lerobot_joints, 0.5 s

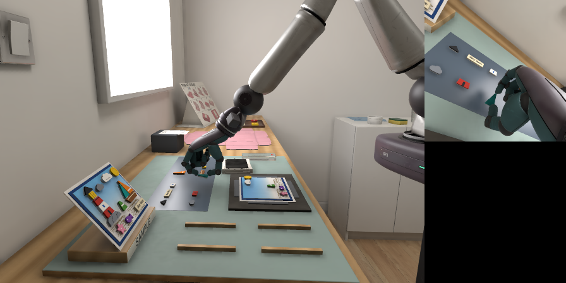R joints 15 40 -2 102 15 0 -12, 604 -150 860, 3 -1 -100, 95 -32 3, 13, tips 17 27 106, 17 65 108, 6 44 67, -9 41 61, -21 41 55. Torso joints 655. Base. Camera 703 597 1123, -16 -96 -22, -99 17 -2
{"j1.pos": 14.7, "j2.pos": 40.0, "j3.pos": -2.4, "j4.pos": 101.7, "j5.pos": 15.3, "j6.pos": -0.5, "j7.pos": -12.4, "grip.pos": 13, "thumb_x.pos": 17.1, "thumb_y.pos": 26.8, "thumb_z.pos": 106.1, "index_x.pos": 17.4, "index_y.pos": 65.1, "index_z.pos": 107.7, "middle_x.pos": 6.4, "middle_y.pos": 44.2, "middle_z.pos": 67.5, "ring_x.pos": -9.5, "ring_y.pos": 41.0, "ring_z.pos": 60.8, "little_x.pos": -21.4, "little_y.pos": 40.6, "little_z.pos": 54.8, "t1.pos": 655.3, "forward.pos": 0.0, "left.pos": 0.0, "turn_left.pos": 0.0}

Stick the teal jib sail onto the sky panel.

{"j1.pos": 25.0, "j2.pos": 26.7, "j3.pos": 6.6, "j4.pos": 124.6, "j5.pos": 10.4, "j6.pos": -10.2, "j7.pos": -12.5, "grip.pos": 10, "thumb_x.pos": 17.1, "thumb_y.pos": 27.5, "thumb_z.pos": 105.9, "index_x.pos": 18.4, "index_y.pos": 61.1, "index_z.pos": 106.7, "middle_x.pos": 6.4, "middle_y.pos": 44.2, "middle_z.pos": 67.4, "ring_x.pos": -10.5, "ring_y.pos": 42.0, "ring_z.pos": 59.8, "little_x.pos": -21.1, "little_y.pos": 40.6, "little_z.pos": 54.6, "t1.pos": 655.3, "forward.pos": -0.2, "left.pos": -0.2, "turn_left.pos": 0.0}
